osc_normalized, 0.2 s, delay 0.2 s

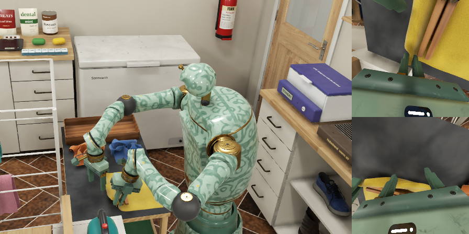R 574 53 36, -2 5 -100, 48 -88 -6, 72. L 509 185 41, 33 0 -95, -95 0 -33, 11. Base. Camera 712 1372 1132, -28 -82 -50, -96 28 8

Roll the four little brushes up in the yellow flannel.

[-0.013, -0.011, -0.028, -0.023, -0.010, -0.204, -0.64, 0.000, 0.000, 0.000, 0.000, 0.000, 0.000, 0.88, 0.000, 0.000, 0.000]
